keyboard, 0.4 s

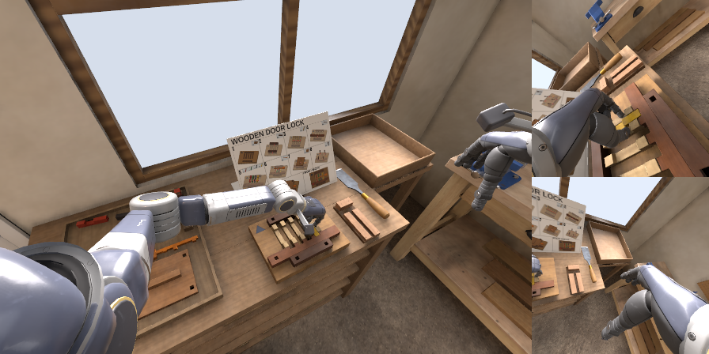R 392 320 305, 0 100 0, 34 0 94, 96, tips 15 -12 123, 21 106 124, 4 106 125, -13 107 122, -28 104 102. L 153 675 436, 2 100 2, -90 3 -44, 11, tips 15 -29 124, 15 -65 126, 7 -44 64, -10 -42 58, -22 -41 52. Base. Head 20 45. Camera 729, 0 71 70, 100 0 0

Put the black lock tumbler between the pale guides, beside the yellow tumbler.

L> r7 middle -1 -1 4 ring 0 0 4 little 0 0 3
